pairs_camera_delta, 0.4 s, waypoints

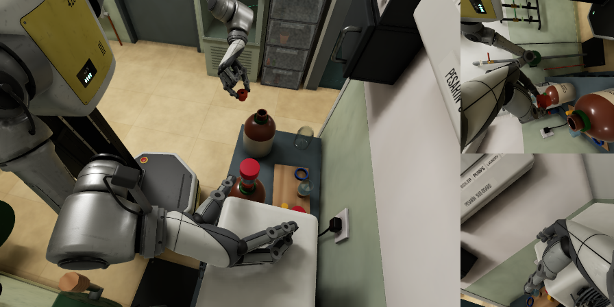R 44 80 359, 67 -36 65, 69 62 -37, 104, tips 9 -10 133, 25 112 135, 7 113 135, -11 113 131. L 37 -205 732, 49 86 17, 80 -52 31, 14, tips 15 -30 134, 17 -73 135, 7 -49 68, -11 -47 60. Base. Camera 1474, -2 -53 -85

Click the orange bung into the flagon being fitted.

R: position x=-1 y=+0 z=-1 rotation rx=-0.1 ry=+0.0 rz=+0.0 | L: position x=-1 y=+0 z=-1 rotation rx=-0.1 ry=+0.1 rz=-0.1 grip=-14 thumb thumb_x=+4 thumb_y=-28 thumb_z=-10 index index_x=+4 index_y=+28 index_z=-10 middle middle_x=+0 middle_y=+0 middle_z=+0 ring ring_x=+0 ring_y=+1 ring_z=+0 | base forward=+69 left=-35 turn_left=+2.5
